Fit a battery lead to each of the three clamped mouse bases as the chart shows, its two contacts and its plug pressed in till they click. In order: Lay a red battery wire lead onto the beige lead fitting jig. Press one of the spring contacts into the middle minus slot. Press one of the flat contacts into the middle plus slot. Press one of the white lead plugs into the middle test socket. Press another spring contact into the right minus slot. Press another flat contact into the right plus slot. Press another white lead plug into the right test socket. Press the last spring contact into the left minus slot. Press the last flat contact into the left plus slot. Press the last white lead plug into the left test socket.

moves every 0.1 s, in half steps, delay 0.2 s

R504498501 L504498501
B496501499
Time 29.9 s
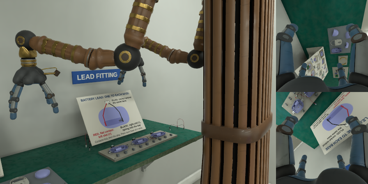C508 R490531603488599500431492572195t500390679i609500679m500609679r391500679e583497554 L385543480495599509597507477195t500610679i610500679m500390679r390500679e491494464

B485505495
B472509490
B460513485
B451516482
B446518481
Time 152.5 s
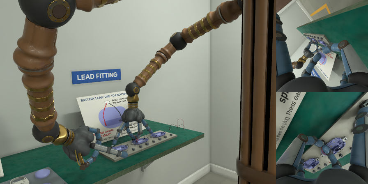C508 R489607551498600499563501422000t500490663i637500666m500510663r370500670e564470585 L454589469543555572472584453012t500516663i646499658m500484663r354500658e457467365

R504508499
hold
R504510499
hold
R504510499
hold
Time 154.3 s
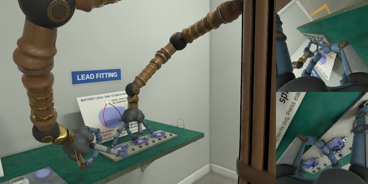C508 R489608551498600499563501422000t500490662i637500665m499510662r370500670e564470585 L454589468543555572472584453012t500516663i646499658m500484663r354500658e457467365

R506498501t500493501i510500492m501506501r486500490
R506492499498500502500i511500491m501506501r490500492
R506486499498500500500i512500490m500503500
R504482501500500498500i508499492m500501500
R502484498502500498500i502500498e485488492
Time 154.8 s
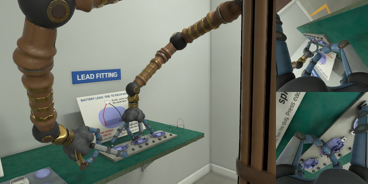C508 R490606551498600499563500422014t500483663i644500659m500517663r355500658e565469586 L454589469543555572472583453012t500516663i646499658m500484663r354500658e457466365

R501488496502500498500i501500499
R502492498i502500498
Ri503500497
R504498501
hold
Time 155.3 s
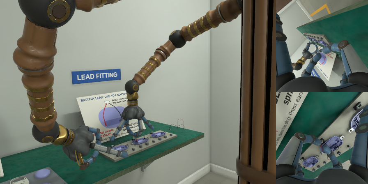C508 R490604551500600500563500422014t500483663i644500660m500517663r354500657e563466586 L454589469543555572472584453012t500516663i646499658m500484663r354500658e457466365

hold
R502486498i502500498 L516498513
R506470501t500501500i503500497 L534498527
R520454515500508500500 L557498549
R540446532500520500500i504500496e530458541 L577498568
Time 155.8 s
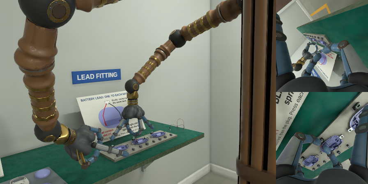C508 R490601551500600500563500422014t500483663i643500660m500517663r354500657e564464587 L457589472543555572472584453012t500516663i646499658m500484663r354500658e457467366

R563464552502532502500e553462552 L590498578
R581486569502540502500e571480555 L590498578
R588498574500544502500e583488555 L588498576
R589500572499546504500e584494549 L581498570
R589500572499544504500e590494546 L563498554
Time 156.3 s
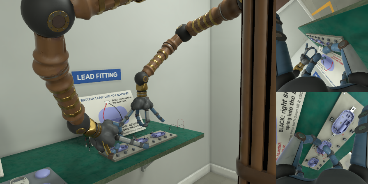C508 R507593566497600501536502407013t500484663i643500660m500517663r354500657e581455602 L480590492543555572472583453012t500516663i646499658m500484663r354500658e454472373

R589498572499544504500e591498540 L540498532
R589498572500544502500e598496537 L520498513
R589500572497544504500e597498530
R589500572497544504500
R587502569499544504500
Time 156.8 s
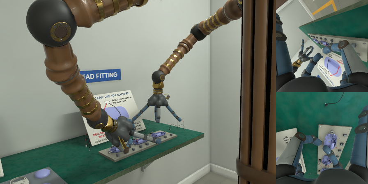C508 R531593586494600502493502400013t500484663i643500660m500517663r354500657e608453613 L490589501543555572472583453012t500516663i646499658m500484663r354500658e453475378

R578510562499540504500e608534506
R563520552498532502500e608560494
R538522532500518502500e568558488
R515520510e526540490
R502510500e503520494
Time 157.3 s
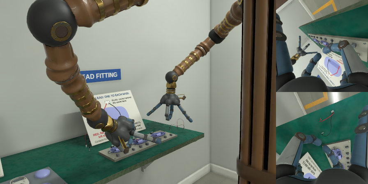C508 R549597602492600503461499408013t500484663i643500660m500517663r354500657e636463614 L490589501543555572472583453012t500516663i646499658m500484663r354500658e453475378

hold
hold
R502500498
hold
hold
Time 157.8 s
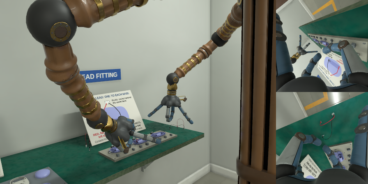C508 R549598602492600504461500408013t500484663i643500660m500517663r354500657e637465614 L489590501543555572472584453012t500516663i646499658m500484663r354500658e453475378

hold
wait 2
R502506498
R502512498
R502512498
R502510498
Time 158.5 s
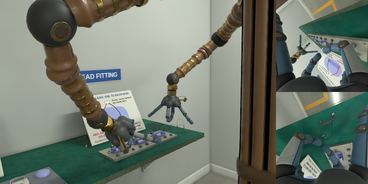C508 R549600602492600504461500408013t500484663i643500660m500517663r354500657e637466613 L489589501543555572472583453012t500516663i646499658m500484663r354500658e453475378

R502506498
hold
hold
R500508500
R500518500
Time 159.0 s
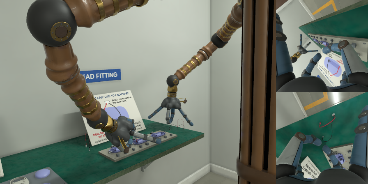C508 R549602602492600504461500408013t500484663i643500660m500517663r354500657e637467613 L490589501543555572472583453012t500516663i646499658m500484663r354500658e453475378

R500528500
R500532500500500500500
R500528500
R500522498
R502512500
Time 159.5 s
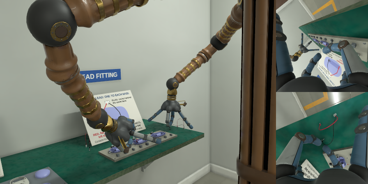C508 R549608602492600503461500408013t500484663i643500660m500517663r354500657e634473611 L489589501543555572472583453012t500516663i646499658m500484663r354500658e453475378

R502506498
hold
hold
hold
Rt500505500i503500497m500495500
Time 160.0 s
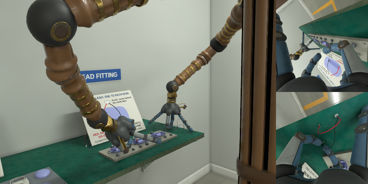C508 R548611602492600503461500408013t500484663i643500660m500517663r354500657e634474610 L490589501543555572472583453012t500516663i646499658m500484663r354500658e453475378

hold
Rt500505500m500495500
Rt500505500m500495500
Rt500505500m500495500
Rt500500499m500499499
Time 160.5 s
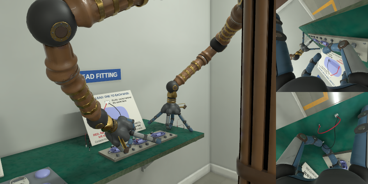C508 R548611602492600503461500408003t500489663i642500661m500512663r354500657e634474611 L489589501543555572472583453012t500516663i646499658m500484663r354500658e453475378

Rt500503497i502500498m500495496r503500502
Ri499500501m500494496r505500505
Rt500504498i497500502r506500505
Ri497500502r508500506
Ri496500503r508500506
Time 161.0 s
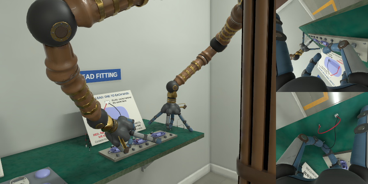C508 R548611602492600503461500408000t500491663i641500662m500510663r357500660e634474611 L490589501543555572472583453012t500516663i646499658m500484663r354500658e453475378

Ri493500505r507500505
Ri492500506r507500505
R502498500
R502494500
R500484500
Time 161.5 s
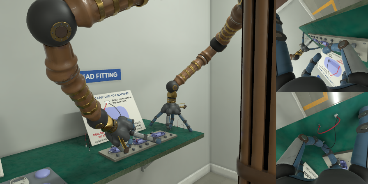C508 R549611602492600503461500408000t500491663i638500665m500510663r368500668e634474611 L490589501543555572472583453012t500516663i646499658m500484663r354500658e453475378

R502472500
R501458494500508500500m500496497
R498444488498520500500r500500499e509474509
R493448479496534501500r499500499e510488503
R488470472494550501500e509516493
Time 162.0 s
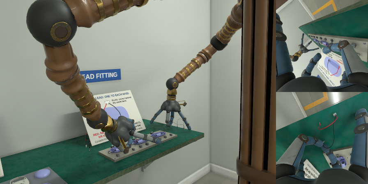C508 R548603601492600504457500410000t500491663i632500669m500510663r370500670e636469612 L489589501543555572472584453012t500516663i646499658m500484663r354500658e453475378

R487488466492560501500e504538486
R483496461492566499500e503548482
R482498457492576499500e500558476
R481500451492584499500m500495497e500564470
R479500448492588499500r501500501e499568465
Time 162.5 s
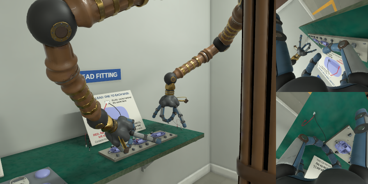C508 R544597592493600501416495446000t500491663i632500669m500510663r369500669e639479609 L490589501543555572472583453012t500516663i646499658m500484663r354500658e453475378

R477500448492590499500i499500500e496572461
R477500448492592499500r502500501e495574455
R477500448492592497500i498500501e491574450
R479508450494588497500e487572448
R480520455494580497500e486568445
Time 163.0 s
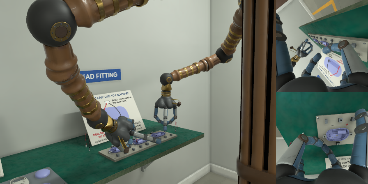C508 R537597578495600498405496530000t500491663i631500669m500510663r371500670e639499597 L489589501543555572472583453012t500516663i646499658m500484663r354500658e453475378

R487526468496558497500
R496526483498528498500
R501516496
R504506501
R504500501i501500499m500496497r499500499
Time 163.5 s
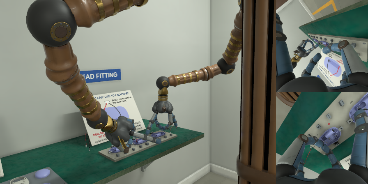C508 R533603569497600496434501575000t500491663i629500670m500510663r371500670e637510587 L489589500543555572472584453012t500516663i646499658m500484663r354500658e453475379

hold
hold
Ri501500499r498500499
hold
hold
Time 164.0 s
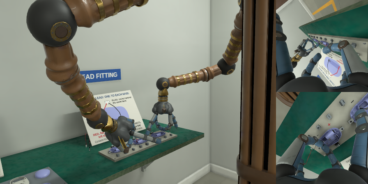C508 R533603570497600496433500574000t500491663i630500669m500510663r370500669e637510587 L489589501543555572472584453012t500516663i646499658m500484663r354500658e453475379

hold
hold
hold
hold
hold
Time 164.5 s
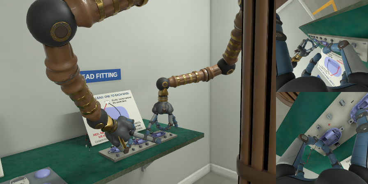C508 R533603570497600496433500574000t500491663i631500669m500510663r369500668e637510587 L489589501543555572472584453012t500516663i646499658m500484663r354500658e453475379

hold
hold
hold
hold
hold
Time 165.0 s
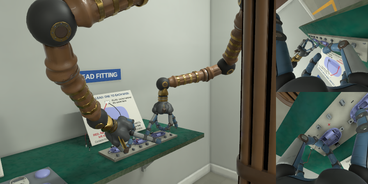C508 R533603570497600496433500574000t500491663i631500669m500510663r369500668e637510587 L489589501543555572472584453012t500516663i646499658m500484663r354500658e453475379

hold
hold
hold
hold
hold
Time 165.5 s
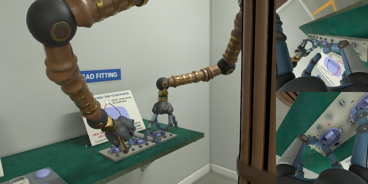C508 R533603570497600496433500574000t500491663i631500669m500510663r369500668e637510587 L489589501543555572472584453012t500516663i646499658m500484663r354500658e453475379

hold
hold
hold
hold
hold
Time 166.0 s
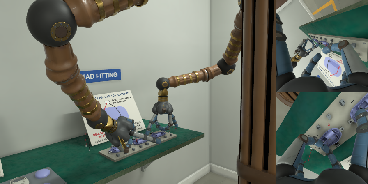C508 R533603570497600496433500574000t500491663i631500669m500510663r369500668e637510587 L489589501543555572472584453012t500516663i646499658m500484663r354500658e453475379

hold
hold
hold
hold
hold
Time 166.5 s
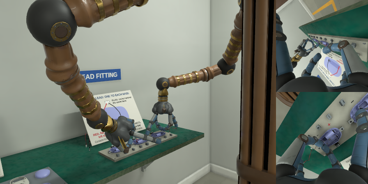C508 R533603570497600496433500574000t500491663i631500669m500510663r369500668e637510587 L489589501543555572472584453012t500516663i646499658m500484663r354500658e453475379

hold
hold
hold
hold
hold
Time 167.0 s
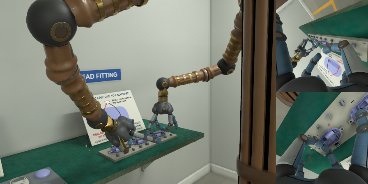C508 R533603570497600496433500574000t500491663i631500669m500510663r369500668e637510587 L489589501543555572472584453012t500516663i646499658m500484663r354500658e453475379

hold
hold
hold
hold
hold
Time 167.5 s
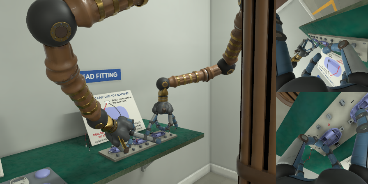C508 R533603570497600496433500574000t500491663i631500669m500510663r369500668e637510587 L489589501543555572472584453012t500516663i646499658m500484663r354500658e453475379

hold
hold
hold
hold
hold
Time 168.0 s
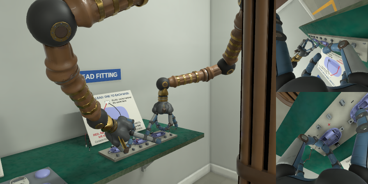C508 R533603570497600496433500574000t500491663i631500669m500510663r369500668e637510587 L489589501543555572472584453012t500516663i646499658m500484663r354500658e453475379

hold
hold
hold
R502502500500488502500
R500504500500476502500
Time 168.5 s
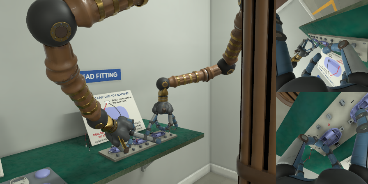C508 R533603570497600496433500574000t500491663i631500669m500510663r369500668e637510587 L489589501543555572472584453012t500516663i646499658m500484663r354500658e453475379

R500502502500474500500
R500502500500476500500
R502502500500484500500
hold
hold
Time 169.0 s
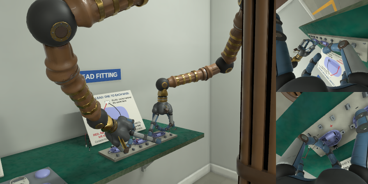C508 R533604570497600496420500559000t500491663i631500669m500510663r369500668e635507590 L489590501543555572472584453012t500516663i646499658m500484663r354500658e453475379

R504502499
hold
R502504500
hold
R502502500
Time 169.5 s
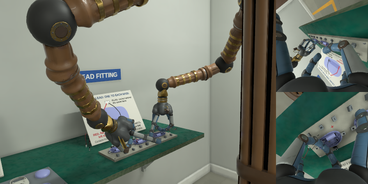C508 R533605570497600496419500558000t500491663i631500669m500510663r369500668e635507590 L489589501543555572472584453012t500516663i646499658m500484663r354500658e453475378

hold
hold
hold
R504502503m500496497
Ri499500501m500495497r502500501
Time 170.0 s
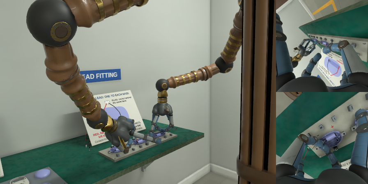C508 R533605570497600496419500559000t500491663i631500669m500510663r369500668e635508590 L489589501543555572472584453012t500516663i646499658m500484663r354500658e453475379

R504504501t500504497i496500503m500494496r504500503
R504508501t500503498m500495497r505500503
R502510500t500504498i495500503m500495497r505500503
R502512500t500504497i494500503m500494496r506500503
R502512500t500505497i493500504m500493495r507500504
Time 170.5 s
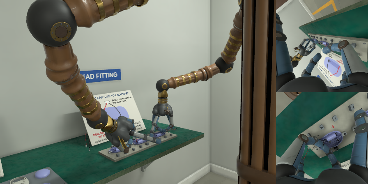C508 R533607570497600496419500559000t500492663i628500671m500509663r373500671e635508589 L489589500543555572472584453012t500516663i646499658m500484663r354500658e453475379

Ri493500504m500492495r507500504
Rt500506496i494500503m500491494r506500503e493498503
Ri495500502r505500502
hold
hold
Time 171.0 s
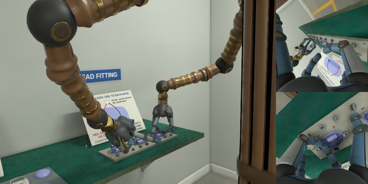C508 R533608570497600496419500559000t500492663i618500676m500509662r382500676e635508589 L489590501543555572472584453012t500516663i646499658m500484663r354500658e453475379

hold
R500500498
R500496498
R502494498
hold
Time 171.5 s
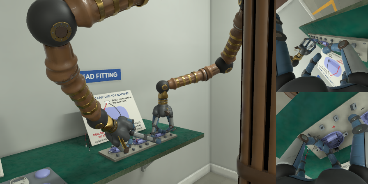C508 R533608570497600496419500559000t500492663i616500677m500509663r384500677e634508589 L489589501543555572472584453012t500516663i646499658m500484663r354500658e453475379

hold
hold
Rt500503497i508500497m500494495r492500497
Rt500497499i517500491m500501498r480500489
Rt500492500i522500487m500506500r473500483
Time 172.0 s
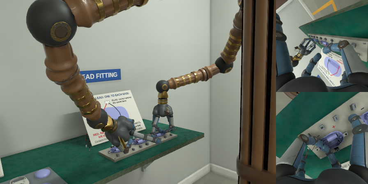C508 R533607570497600496419500559000t500492663i618500676m500509663r382500676e635508590 L489589501543555572472584453012t500516663i646499658m500484663r354500658e453475378

Rt500492500i517500489m500507500r479500485
Ri514500489m500507501r488500490
R502500500i509500492m500503500r496500496
Rm500501500r495500496
Rr495500496
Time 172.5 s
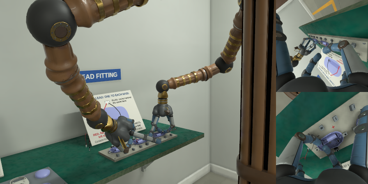C508 R533607570497600496419500558014t500483663i641500662m500517663r358500661e634508590 L489589500543555572472584453012t500516663i646499658m500484663r354500658e453475378

hold
hold
R504486501
R504468503
R509446509500502500500
